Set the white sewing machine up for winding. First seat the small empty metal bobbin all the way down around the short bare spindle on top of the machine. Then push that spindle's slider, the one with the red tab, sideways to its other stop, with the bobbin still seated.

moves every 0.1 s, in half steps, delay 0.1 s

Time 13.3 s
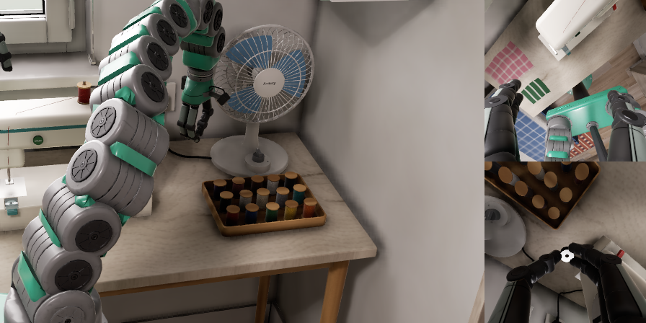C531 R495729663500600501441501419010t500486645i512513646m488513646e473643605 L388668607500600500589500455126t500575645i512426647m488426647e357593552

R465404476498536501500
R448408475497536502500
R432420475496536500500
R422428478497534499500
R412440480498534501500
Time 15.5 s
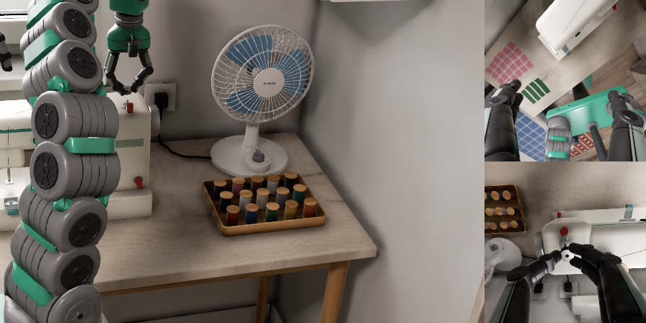C531 R456702652500600500404500471010t500486645i512513646m488513646e439622592 L388668607500600500589500455126t500575645i512426647m488426647e357593552

R503510498
R502512499
R500512500
R499512498
R499512498
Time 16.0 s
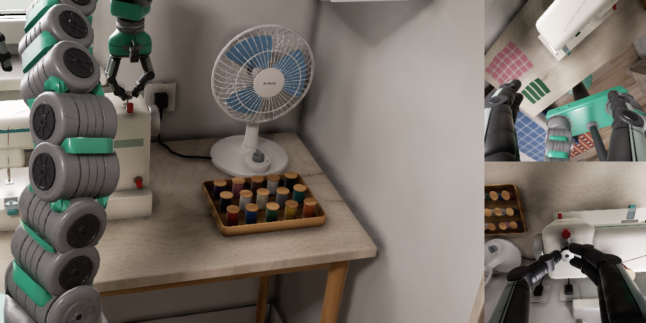C531 R457704652500600500404500471010t500486645i512513646m488513646e438624593 L388668607500600500589500455126t500575645i512426647m488426647e357593552

R500512500
R500512500
R500512500
R500512500
R501510502
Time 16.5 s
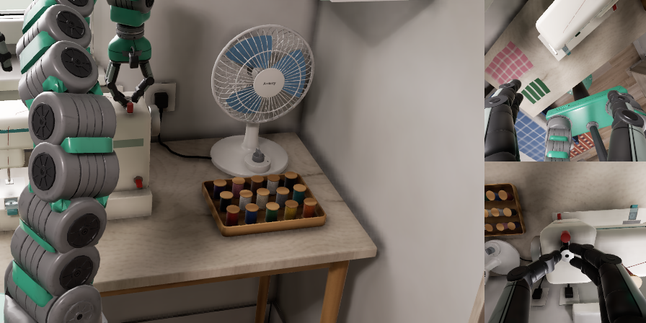C531 R457708651500600500404500471010t500486645i512513646m488513646e437626593 L388668607500600500589500455126t500575645i512426647m488426647e357593552

hold
hold
hold
Rt500504499i500497499m500496499
Rt500501500i500499500m500499500
Rt500499500i500501500m500501500
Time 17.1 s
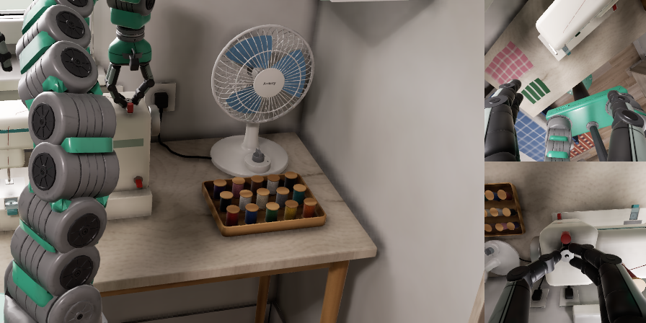C531 R457708652500600500404500471010t500485645i512513646m488513646e437626593 L388668607500600500589500455126t500575645i512426647m488426647e357593552

Rt500499500i500502500m500502500
Rt500498500i500503500m500503500
Rt500498500i500503500m500504501
Rt500491500i500509500m500511501
Rt500490500i500510500m500515501
Rm500511500
